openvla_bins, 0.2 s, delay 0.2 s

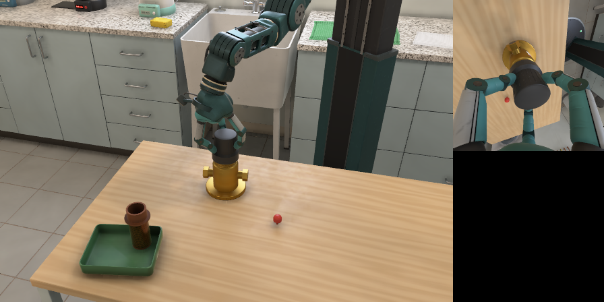R -6 -23 1102, 22 73 64, 83 -49 27, 51, tips 0 -33 151, 30 17 151, -30 17 151. Base. Camera 1603, -1 -83 -55

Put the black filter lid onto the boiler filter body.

128 129 129 128 128 128 64 128 128 128 128 128 128 128 128 128 128 128 128
